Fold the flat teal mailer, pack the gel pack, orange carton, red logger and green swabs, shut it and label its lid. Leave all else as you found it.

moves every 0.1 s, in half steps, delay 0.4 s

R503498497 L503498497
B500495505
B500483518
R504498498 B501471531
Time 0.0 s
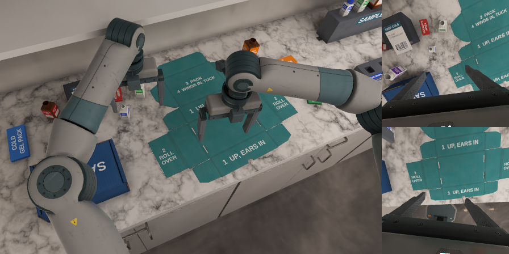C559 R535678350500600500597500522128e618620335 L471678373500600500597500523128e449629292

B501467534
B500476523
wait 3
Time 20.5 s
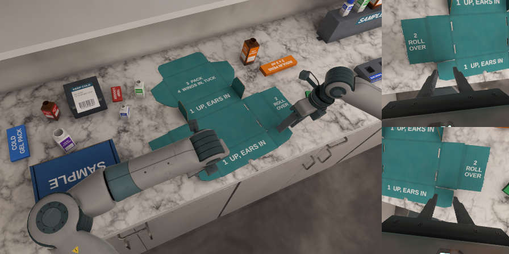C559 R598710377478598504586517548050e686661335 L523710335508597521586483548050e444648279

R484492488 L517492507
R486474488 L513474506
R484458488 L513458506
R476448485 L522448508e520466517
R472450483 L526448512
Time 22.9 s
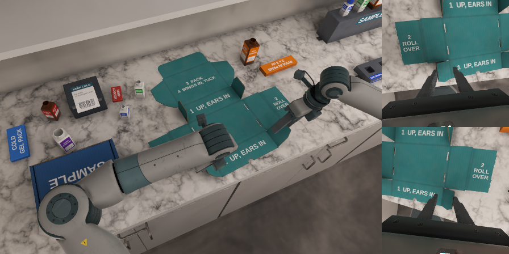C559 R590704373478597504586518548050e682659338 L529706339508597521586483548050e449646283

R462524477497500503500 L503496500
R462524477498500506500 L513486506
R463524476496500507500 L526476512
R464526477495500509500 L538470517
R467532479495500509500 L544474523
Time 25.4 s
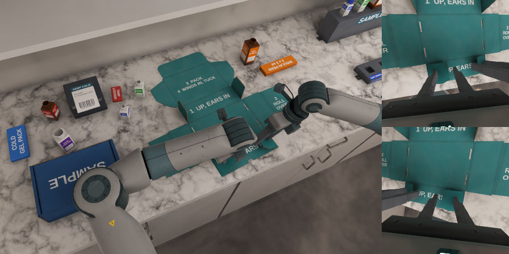C559 R574711364473596501585523547050e673663341 L546710348513596524585477547050e462650294

R511494603 L402494542496500507500
R503502615502500494500 L397502556
R520506616504500495500 L387506542498500506500
R547508613505500494500 L376510517498500506500e449508458
R575510608505500494500 L366510492498500506500e438506446
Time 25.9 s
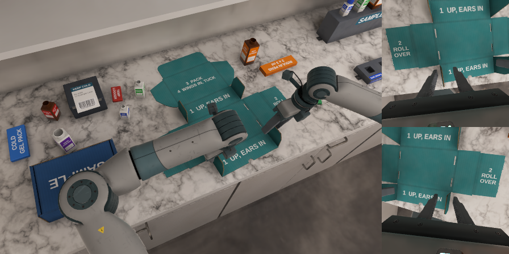C559 R582705375480598505586516548050e674658341 L533705347506598520586485548050e457645290

R591510606507500492500 L360510478498500506500e433504436
R598512604507502492500 L356512473496500507500
R593512600507502492500 L364512474496500507500
R569508573 L402508481
R540504540 L447504488
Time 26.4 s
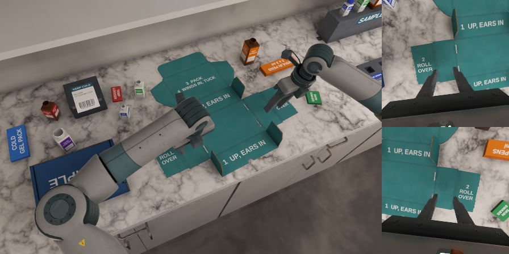C559 R590707398483598506587512549050e668657343 L509707353503598517587489548050e448646283

hold
L495498496
hold
hold
R498518499e493506502 L498520499502498501500
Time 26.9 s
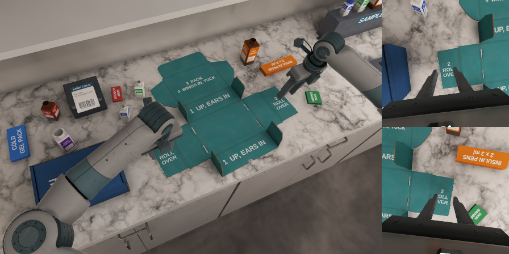C559 R604709414487599508587508548050e668657343 L488709349500599515587492548050e437647271

R497538497e492514503 L500542500
R498552496 L501554498
R500548497500498500500 L501550498
R500532497 L501532498
hold
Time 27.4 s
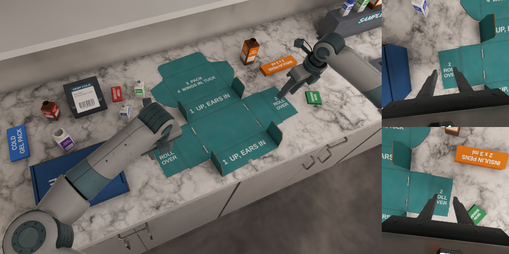C559 R604710414487599509587507548050e668657343 L487710349499599516587493549050e437647270

R500504497
hold
hold
R491502492 L512502505
R484500488 L521500510
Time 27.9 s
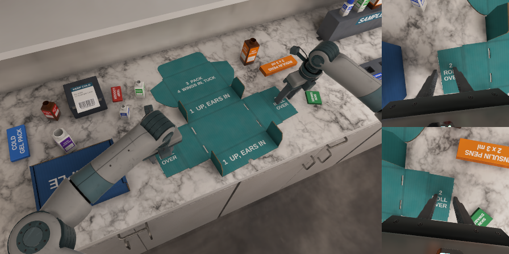C559 R604717414487599509587507549050e668660343 L488717349499599516587493549050e436652271

R481500489 L523500510
R484498491 L519498509
R487486491 L512486505
R487474491 L510474504
R485460490498500506500 L513460503505500494500
R482454487495500509500 L517454505506500490500
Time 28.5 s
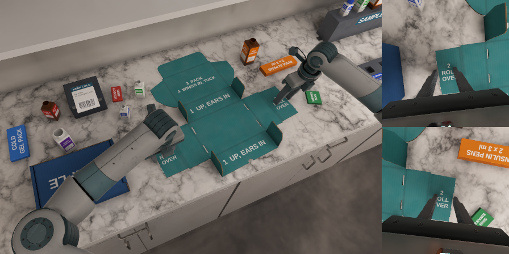C559 R603717413488599509587506549050e668660343 L490718350498599515587494549051e438652273

R478454486494500513500 L520452507508500488500e497482495
R473456485492498515500e488486505 L523456510506502487500
R470458482492498515500 L526458512508502485500
R470464482492498515500 L526464512508500485500
R488484492 L509484502
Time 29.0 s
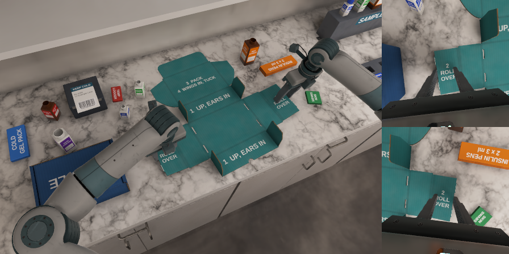C559 R602713413487599509587507548051e667658343 L490713351499599516587493549052e438650273

R509506505 L487506491
R527530515 L470530482
R534544519 L463544478
R529550512 L470550479
R519548506 L482548487
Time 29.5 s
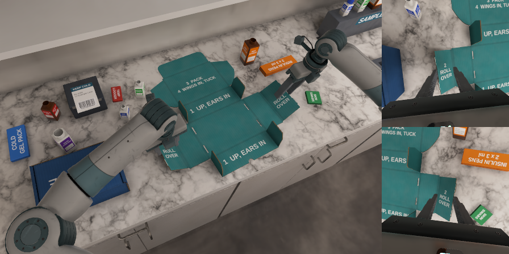C559 R600705411480598506586515548051e667655344 L493705352505598519586486549051e438646272

R497534495 L504534498
R479518487 L521518510
R476502485 L525504511
R482492487 L517492507
R486474488 L514472505
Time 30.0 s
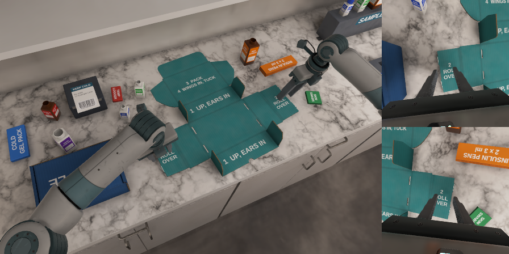C559 R605714414478598504586517548050e669660343 L488714349508598520586483549050e433652266

R481458486 L520456507
R470448482 L529446512
R465448480e479472508 L534448516
R468464482 L532462515
R475482486
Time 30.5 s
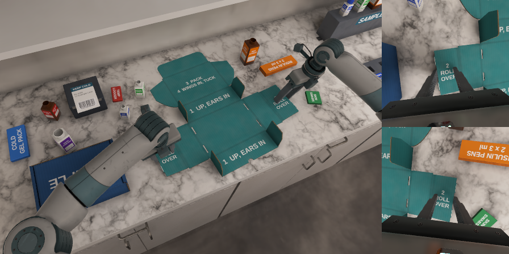C559 R602715413479598505586516548051e669661343 L490715351507598520586484549052e435652268

hold
hold
hold
hold
hold
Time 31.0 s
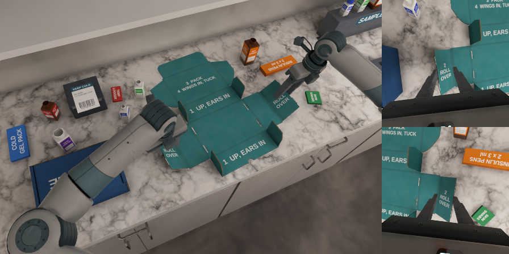C559 R599706411480598505586515548051e667656344 L494706353506598520586485549051e438648272

hold
R482488487 L516486506
R469478481 L528476514
R456470472 L543468521
R451472471 L548472524
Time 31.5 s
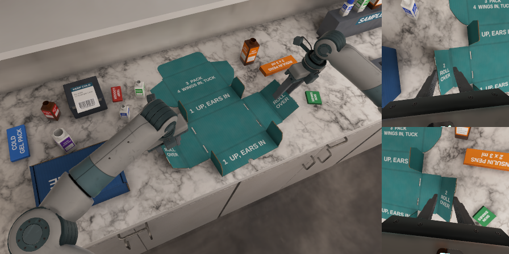C559 R598706411479598505586516548050e667656344 L495706353507598520586484549051e438648272

R451482471 L550482525e536486537
R454492473 L545492521
R467498479 L532498515
hold
hold
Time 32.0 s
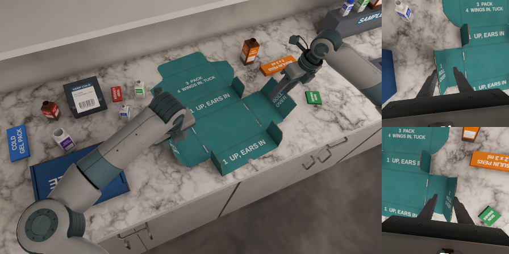C559 R591702407478598504586517548050e664654345 L502702357507598520586483549051e443646278

hold
hold
hold
hold
R507504498505500494466 L494504495498500509465
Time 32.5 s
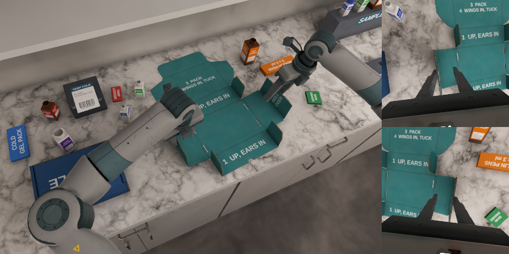C559 R587702404479598504586517548050e663655345 L506702359507598520586484549051e446645281

R516510500512500486500 L486510488495500517500
R521514503517500480500 L483514483493500523500
R523518504517502480500 L482518481492500525500
R519526503513502485500 L486524485494500519500
R514532502509500489500 L489534488497500513500
R510540501 L494540492
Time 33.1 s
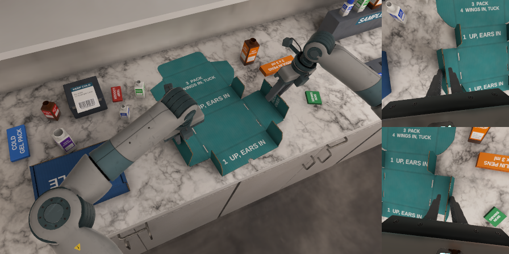C559 R588703405483598508586511549016e664655345 L504703358502598519587489549016e447643282

R506540500 L495542493
R503530500 L495530496
hold
hold
L500500497
